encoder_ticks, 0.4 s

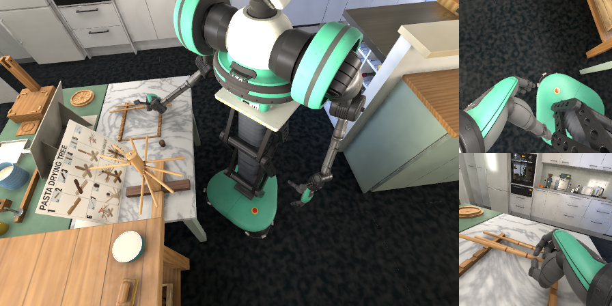R joints -27 15 27 79 -41 -63 142, 119 -654 820, 21 -52 -83, -67 -69 27, 0, tips 17 34 107, 19 54 108, 7 44 69, -10 41 61, -22 40 55. L joints -45 12 9 70 70 -25 6, -1 282 657, -5 -69 -72, -48 -62 62, 96, tips 15 12 123, 21 -106 124, 4 -106 125, -13 -107 122, -28 -104 102. Torso joints 455. Base. Camera 504 307 1718, -40 -35 -85, -62 78 -3
1746,2221,2354,2942,1583,1330,3667,0,17,34,107,19,54,108,7,44,69,-10,41,61,-22,40,55,1535,2181,2147,2844,2839,1759,2112,96,15,12,123,21,-106,124,4,-106,125,-13,-107,122,-28,-104,102,455,0,0,2048

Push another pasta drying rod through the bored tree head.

1698,2208,2328,3133,1567,1264,3592,0,17,36,106,20,52,106,7,44,68,-10,41,62,-21,40,55,1536,2181,2147,2842,2842,1759,2109,96,15,12,123,21,-106,124,4,-106,125,-13,-107,122,-28,-104,102,455,0,0,2048
